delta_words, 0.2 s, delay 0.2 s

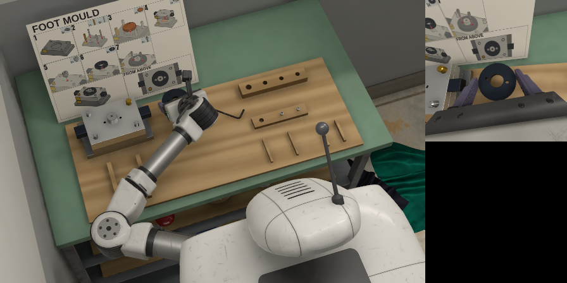R -91 1597 1007, -32 71 63, 89 0 45, 79. Base. Camera 1684, 0 88 48, 100 -1 0

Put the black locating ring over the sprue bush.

R left 59 up 63 near 23 ccw 5 close 10 B500500500
